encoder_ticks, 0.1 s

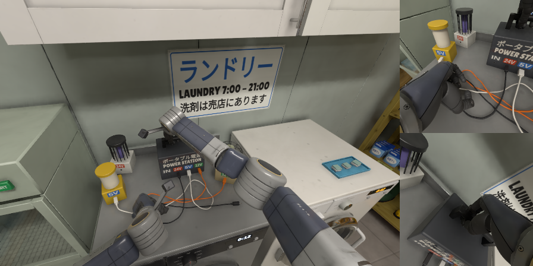R joints -13 80 -59 32 33 -59 25, 728 73 998, 16 -9 -98, 94 31 13, 0, tips 17 45 122, 21 53 126, 6 45 123, -13 46 121, -28 55 110. L joints 43 39 -93 113 -8 -94 121, 492 112 905, 46 -32 -83, -59 -81 -1, 12, tips 17 -28 106, 17 -66 108, 6 -43 74, -10 -40 66, -21 -39 59. Torso joints 584. Base. Camera 124 -4 1463, 82 -6 -57, -8 -100 0
1905,2960,1379,2412,2427,1379,2331,0,17,45,122,21,53,126,6,45,123,-13,46,121,-28,55,110,2539,2489,987,3336,1952,977,3420,12,17,-28,106,17,-66,108,6,-43,74,-10,-40,66,-21,-39,59,584,0,0,2048

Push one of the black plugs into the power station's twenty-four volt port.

1926,2956,1377,2430,2415,1363,2352,0,19,71,108,20,33,117,5,41,120,-11,43,119,-27,52,109,2588,2493,956,3373,1980,981,3383,12,17,-28,106,17,-67,108,6,-43,74,-10,-40,67,-22,-39,60,584,0,0,2048
